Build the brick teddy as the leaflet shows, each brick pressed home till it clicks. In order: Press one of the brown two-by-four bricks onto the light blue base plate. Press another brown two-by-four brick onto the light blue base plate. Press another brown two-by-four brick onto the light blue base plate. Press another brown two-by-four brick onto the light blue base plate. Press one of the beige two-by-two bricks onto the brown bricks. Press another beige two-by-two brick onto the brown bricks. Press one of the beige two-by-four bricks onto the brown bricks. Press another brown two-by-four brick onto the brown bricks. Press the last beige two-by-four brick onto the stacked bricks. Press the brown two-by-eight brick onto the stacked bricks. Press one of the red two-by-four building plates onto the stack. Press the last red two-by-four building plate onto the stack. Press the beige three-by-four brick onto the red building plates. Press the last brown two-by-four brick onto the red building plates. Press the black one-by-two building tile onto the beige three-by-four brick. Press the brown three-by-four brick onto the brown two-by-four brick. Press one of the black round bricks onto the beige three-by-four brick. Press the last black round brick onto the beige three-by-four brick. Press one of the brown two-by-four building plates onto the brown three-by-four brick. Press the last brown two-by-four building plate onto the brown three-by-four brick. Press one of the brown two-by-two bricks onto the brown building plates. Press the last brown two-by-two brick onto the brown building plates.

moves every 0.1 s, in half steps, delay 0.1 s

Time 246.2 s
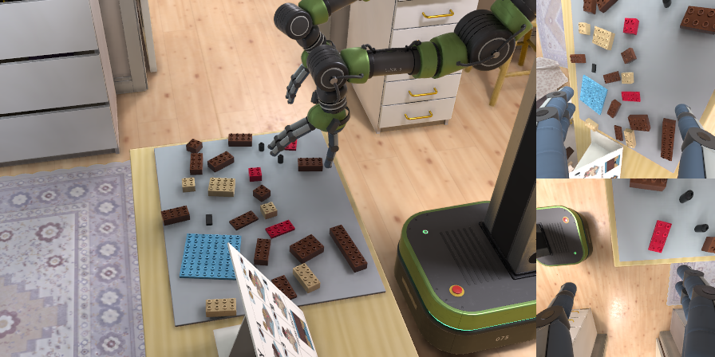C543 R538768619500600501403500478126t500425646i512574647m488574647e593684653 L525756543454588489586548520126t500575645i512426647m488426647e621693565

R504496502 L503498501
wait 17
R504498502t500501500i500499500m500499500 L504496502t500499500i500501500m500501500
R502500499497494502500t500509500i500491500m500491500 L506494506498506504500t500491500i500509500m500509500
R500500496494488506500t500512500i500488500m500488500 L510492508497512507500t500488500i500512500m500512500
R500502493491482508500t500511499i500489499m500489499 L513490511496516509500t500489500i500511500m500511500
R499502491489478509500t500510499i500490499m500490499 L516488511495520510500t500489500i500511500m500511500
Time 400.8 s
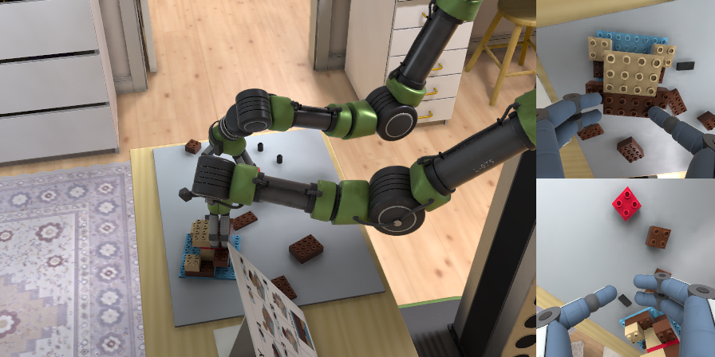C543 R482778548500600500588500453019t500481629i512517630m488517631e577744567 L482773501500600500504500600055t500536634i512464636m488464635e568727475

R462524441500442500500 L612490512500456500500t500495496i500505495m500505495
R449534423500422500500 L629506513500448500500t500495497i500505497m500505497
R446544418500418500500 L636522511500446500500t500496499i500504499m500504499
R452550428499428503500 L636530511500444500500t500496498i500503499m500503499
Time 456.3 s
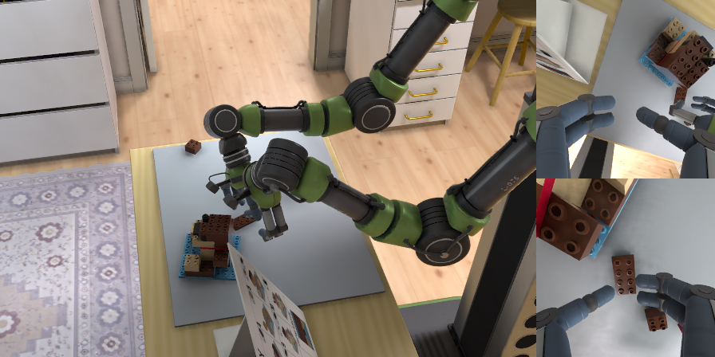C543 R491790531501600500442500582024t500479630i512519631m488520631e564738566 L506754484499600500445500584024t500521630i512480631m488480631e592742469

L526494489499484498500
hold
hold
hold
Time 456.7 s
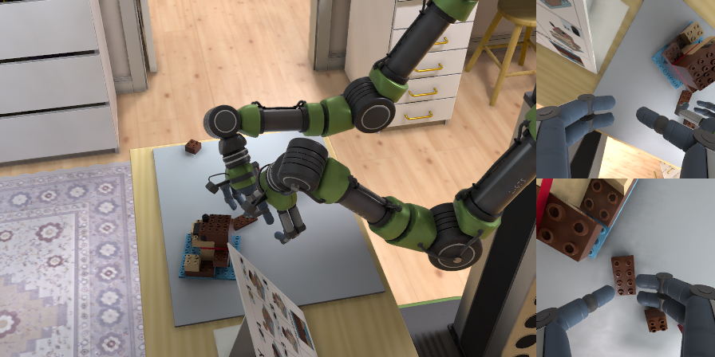C543 R491791531501600500442500582024t500479630i512519631m488520631e564738566 L510753482500600500437501578024t500521630i512480631m488480631e594743469

hold
R503512501499500503500
R503526498
R503534498
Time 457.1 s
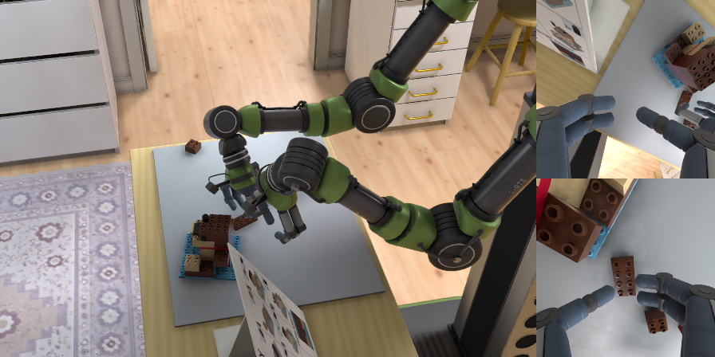C543 R490792531500600500442500582024t500479630i512519631m488520631e565738567 L510753482500600499437501578024t500521630i512480631m488480631e594743469

R502530499
R503522501
R503512501
R503506501
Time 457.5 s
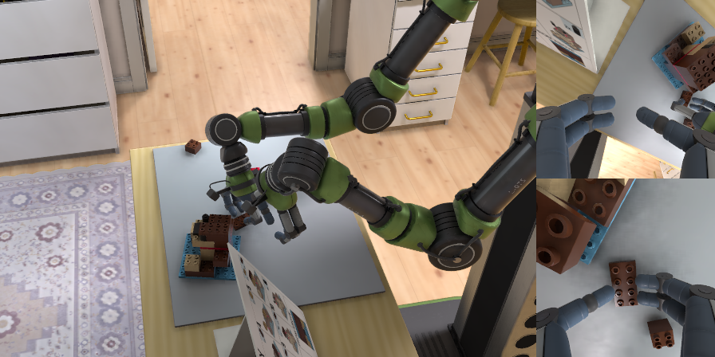C543 R491797530500600500442500582024t500479630i512519631m488520631e565738566 L510753482500600499437501578024t500521630i512480631m488480631e594743469

hold
hold
Rt500505500i500495500m500496500
Rm500495500
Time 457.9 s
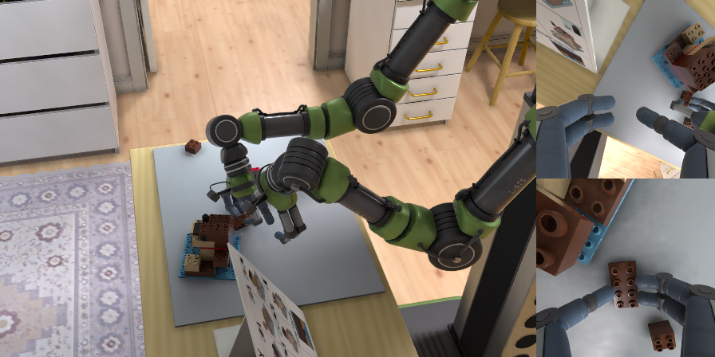C543 R491797530500600500442500582022t500480630i512519631m488519631e565738566 L510753482500600499437501578024t500521630i512480631m488480631e594743469

Rt500505500i500495500m500495500
Rt500501500i500499500m500495500
Rt500505496i500496497m500497498
Rt500510493i500493495m500494496
Rt500514491i500490495m500491495
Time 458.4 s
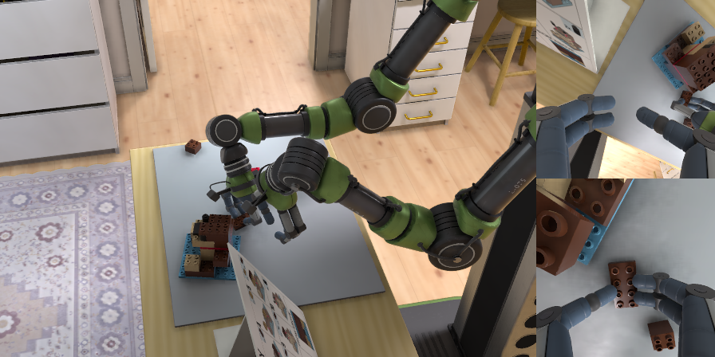C543 R490797530500600500442500582018t500481630i512517631m488517631e565738567 L510753482500600499437501578024t500521630i512480631m488480631e594743469

hold
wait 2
R503480501497500511500
R504458500495500522500
R504422500493502535500
